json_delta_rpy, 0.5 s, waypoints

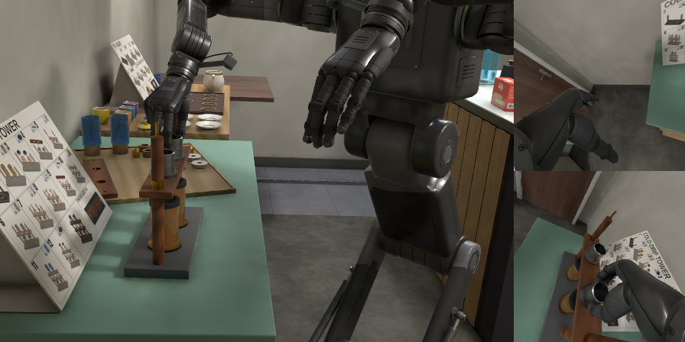R 431 -271 203, 1 -1 -100, 93 36 0, 37, tips 15 19 124, 24 71 125, 6 71 125, -10 43 55, -22 42 51. L 512 200 344, 0 0 -100, -100 0 0, 96, tips 15 12 123, 21 -106 124, 4 -106 125, -13 -107 122, -28 -104 102. Base. Camera 1139 632 528, -70 -65 -31, -69 72 4

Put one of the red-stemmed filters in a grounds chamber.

{"right": {"position": {"x": 3.3, "y": -3.3, "z": 25.7}, "grip": 0.52, "thumb": {"thumb_x": -0.1, "thumb_y": -5.4, "thumb_z": 0.0}, "index": {"index_x": 0.2, "index_y": 7.4, "index_z": 0.1}, "middle": {"middle_x": 0.0, "middle_y": 8.2, "middle_z": 0.1}, "ring": {"ring_x": 0.0, "ring_y": -1.1, "ring_z": 3.6}, "little": {"little_x": 0.5, "little_y": -1.6, "little_z": 3.1}}, "left": {"position": {"x": -0.1, "y": -0.2, "z": 0.1}}, "base": {"forward": -0.1, "left": 0.0, "turn_left": 0.0}}
